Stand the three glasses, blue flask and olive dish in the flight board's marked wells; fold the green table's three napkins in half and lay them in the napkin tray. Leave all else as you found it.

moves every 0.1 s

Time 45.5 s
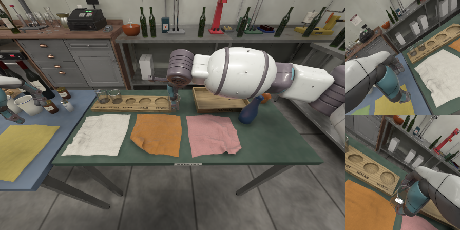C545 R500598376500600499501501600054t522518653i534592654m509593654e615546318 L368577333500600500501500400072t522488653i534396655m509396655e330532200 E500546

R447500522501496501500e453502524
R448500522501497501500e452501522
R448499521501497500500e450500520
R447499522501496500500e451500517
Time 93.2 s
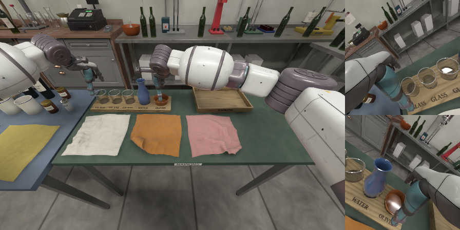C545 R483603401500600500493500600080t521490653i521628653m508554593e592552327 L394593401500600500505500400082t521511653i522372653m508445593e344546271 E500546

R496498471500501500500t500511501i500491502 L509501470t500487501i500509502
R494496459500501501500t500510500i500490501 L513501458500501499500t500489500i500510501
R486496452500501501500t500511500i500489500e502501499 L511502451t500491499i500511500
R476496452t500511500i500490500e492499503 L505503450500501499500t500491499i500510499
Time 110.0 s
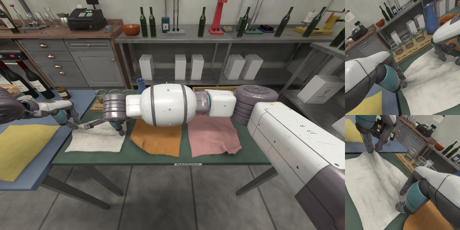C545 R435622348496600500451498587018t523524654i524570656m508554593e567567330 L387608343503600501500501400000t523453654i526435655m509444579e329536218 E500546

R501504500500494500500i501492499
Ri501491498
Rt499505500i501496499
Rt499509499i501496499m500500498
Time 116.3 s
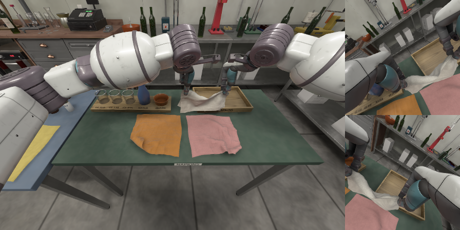C545 R566583379496600500497500600000t521539653i526556652m509556579e657542278 L518583377504600499502499400000t523453654i526435655m509444579e406550325 E500546

R556499513e516498473 L556499514501499499500e554497517
R556499513e513498475 L555500514e554497514
R554500513e511498478 L554501513e553497511
R550504514e509499482 L550503514e549498508
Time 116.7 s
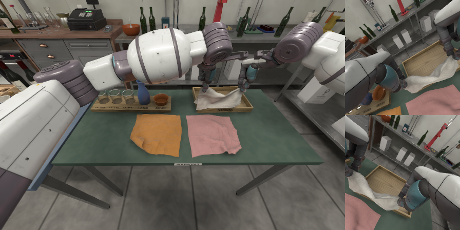C545 R588583385496600500497500600000t521539653i526556652m509556579e662541267 L541583383504600500503499400000t523453654i526435655m509444579e429548331 E500546

R543510514 L542509514e542503505
R525518515 L525518515e526508502
R508525516 L508526517e509513499
R498528518 L498529519e500515498
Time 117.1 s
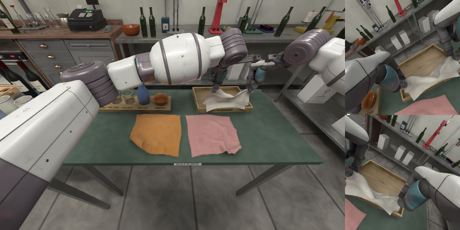C545 R600588390496600500497500600000t521539653i526556652m509556579e662542266 L553587388504600500503500400000t523453654i526435655m509444579e441550333 E500546

R498527520 L496528520e500514498
R499525521 L498525522e503511499
R500523523 L500523523e505509499
R499522524 L500523524500500500500e506509499
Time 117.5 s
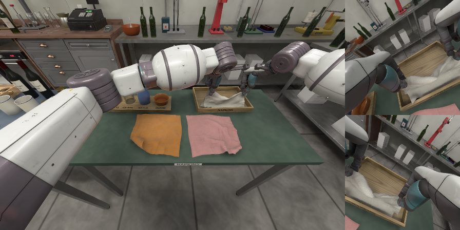C545 R600600399496600499497500600000t521539653i526556652m509556579e659546272 L553600398504600500503500400000t523453654i526435655m509444579e443555332 E500546

R499522524 L499522524e507509499
R499522524 L498522525e508508499
R499522524 L498521524
R499522524 L499522524
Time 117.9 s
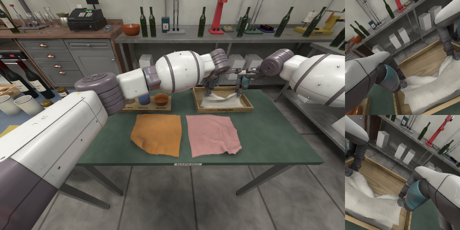C545 R599609409496600499497500600000t521539653i526556652m509556579e654550280 L552608408504600499503499400000t523453654i526435655m509444579e446558331 E500546

R499522523 L499523523
R500519521501500500500 L499519521
R500516517 L499515517
R499509509 L500509509
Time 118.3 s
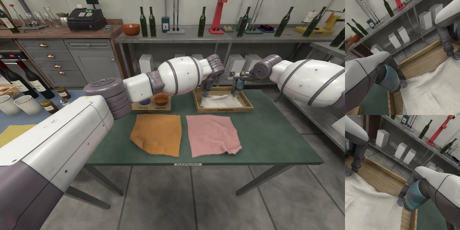C545 R599617418496600499497500600000t521539653i526556652m509556579e649554286 L552617416504600499503499400000t523453654i526435655m509444579e451562331 E500546

hold
hold
hold
hold
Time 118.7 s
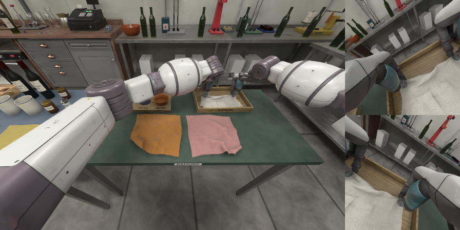C545 R599617419496600500497500600000t521539653i526556652m509556579e648554287 L552617417504600500503500400000t523453654i526435655m509444579e451562331 E500546

hold
L500500501
L500500501
hold
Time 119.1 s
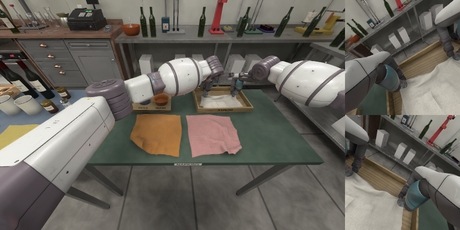C545 R599618419496600500497500600000t521539653i526556652m509556579e648554287 L552617417504600500503500400000t523453654i526435655m509444579e451562331 E500546

hold
L500502506
L500503512
L501504514e509497500
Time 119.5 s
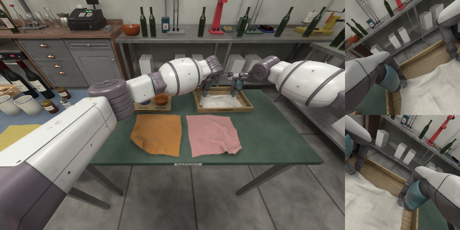C545 R599617419496600500497500600000t521539653i526556652m509556579e648554287 L552618421504600499503499400000t523453654i526435655m509444579e453562331 E500546

L501504512
L501502507
R500500500
hold
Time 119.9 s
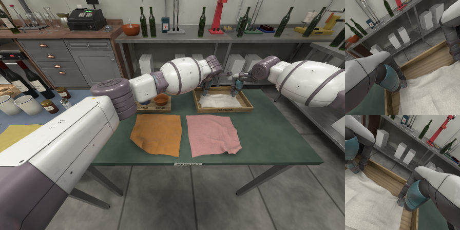C545 R599618419496600500497500600000t521539653i526556652m509556579e648554287 L552619423504600500503499400000t523453654i526435655m509444579e455562331 E500546

hold
hold
Lt499493497i500508497m500501503
Lt499505499i498493500m500502509
Lt499513500i497481500m500501508
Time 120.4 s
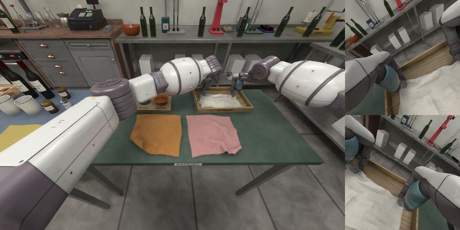C545 R599618419496600500497500600000t521539653i526556652m509556579e648554287 L552619423504600500503500400000t522454653i525434655m509445582e455562331 E500546

Lt499515500i497480500m500501510
Li499486500m500500503
Lt500504500i500496499m500500503
Lm500500502
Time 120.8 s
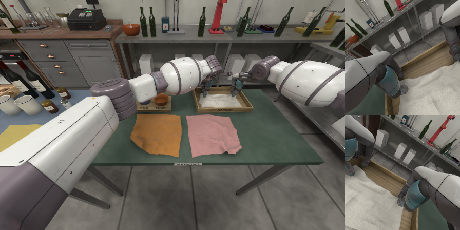C545 R599618419496600500497500600000t521539653i526556652m509556579e648554287 L552619423504600500503500400017t521468653i523416655m509446591e455562331 E500546

hold
hold
L500500501
L500496503
L500491504
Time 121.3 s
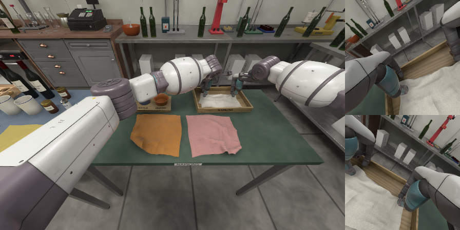C545 R599618419496600500497500600000t521539653i526556652m509556579e648554287 L552618424504600500503500400016t521468653i523416654m509446592e455562331 E500546

L500485502500503500500i499500501
L500483497500507501500
L497486492501510501500
L494492487501512501500
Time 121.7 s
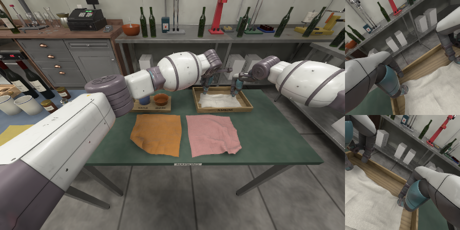C545 R599618419496600500497500600000t521539653i526556652m509556579e648554287 L551613422503600500493501400017t521468653i523416655m509446592e452559331 E500546

L490499484500512501500e472499500
L489501482500512501500
L489502482500512501500
L489503481499512501500
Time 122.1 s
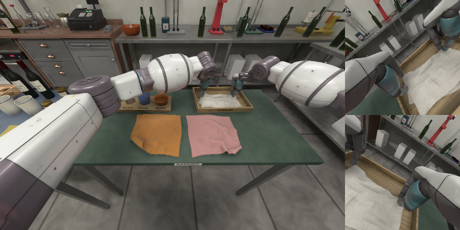C545 R599618419496600500497500600000t521539653i526556652m509556579e648554287 L547613414501600501476501403017t521468653i523416655m509446592e441560331 E500546

L491503484499510501500
L492502488500508501500
L496502493
hold
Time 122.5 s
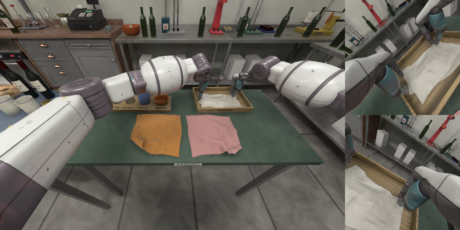C545 R599618419496600500497500600000t521539653i526556652m509556579e648554287 L544614410500600501467501406017t521468653i523416655m509446592e434561330 E500546

hold
hold
hold
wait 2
L500499499
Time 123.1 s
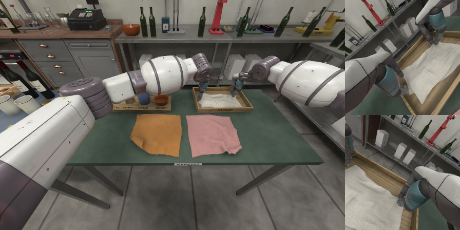C545 R599618419496600500497500600000t521539653i526556652m509556579e648554287 L544614410500600500467500406017t521468653i523416655m509446592e434561330 E500546

hold
hold
hold
L500501501499501500500
L501504501499502500500
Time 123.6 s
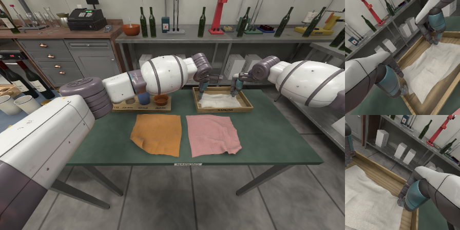C545 R599618419496600500497500600000t521539653i526556652m509556579e648554287 L544614410500600500466500406017t521468653i523416655m509446592e434561330 E500546

L501507500500504500500
L502510500500505500500
L501512500500505500500
L501513500
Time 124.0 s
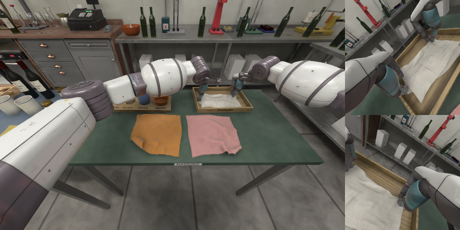C545 R599618419496600500497500600000t521539653i526556652m509556579e648554287 L545618410500600500460500408017t521468653i523416655m509446592e434563330 E500546

L500513500500501499500
L500510500
L500508500
L500506500
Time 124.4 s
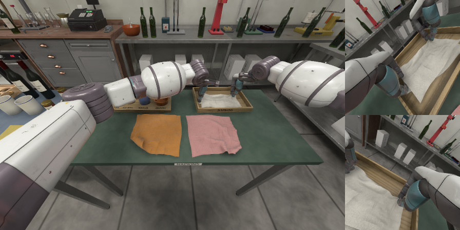C545 R599617419496600500497500600000t521539653i526556652m509556579e649554288 L545620411501600501460501408016t521468653i523417655m509446592e434565330 E500546

Li500499500
L500505500
hold
L500504499500500500500
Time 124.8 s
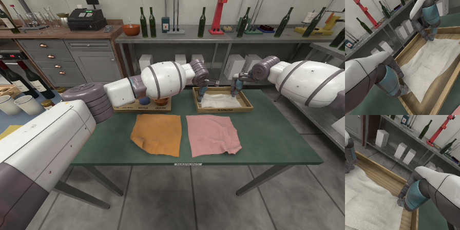C545 R599618419496600500497500600000t521539653i526556652m509556579e648554287 L545620410501600501460501408016t521468653i523417655m509446592e434565329 E500546

hold
hold
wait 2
L500504501t500504500i499495500
L500504502499498501500t500509500i499490499
